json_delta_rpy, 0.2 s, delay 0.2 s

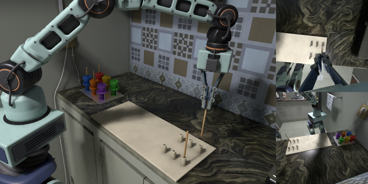R 316 -554 224, 0 0 -100, 1 -100 0, 4. Base. Camera -378 -642 560, 81 41 -42, 46 -89 2

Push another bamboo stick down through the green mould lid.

{"arm": {"position": {"x": 18.9, "y": 39.1, "z": 12.3}, "grip": 0.00}}
